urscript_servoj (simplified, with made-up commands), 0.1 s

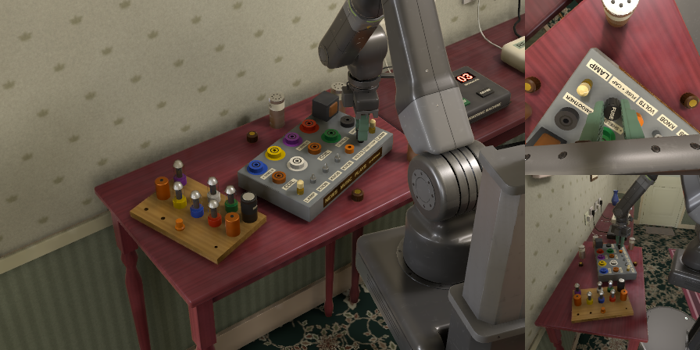R joints -7 43 101 0 35 109, 493 -14 875, 0 0 -100, -98 21 0, 21. Torso joints 494. Camera -954 607 2025, 75 -20 -63, -28 -96 -3
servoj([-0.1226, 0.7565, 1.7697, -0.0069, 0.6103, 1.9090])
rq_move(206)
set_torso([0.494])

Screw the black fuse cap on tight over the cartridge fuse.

servoj([-0.1218, 0.7569, 1.7637, 0.0068, 0.6198, 2.3681])
rq_move(224)
